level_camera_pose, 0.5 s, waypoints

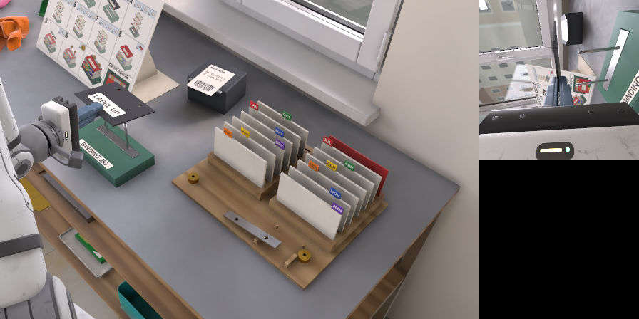R -260 672 814, 51 15 85, -7 99 -13, 2. Camera 826, 4 70 71, 100 -6 0
R435668454551515585493599487002

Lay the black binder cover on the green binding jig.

R427674448548502588499600499000
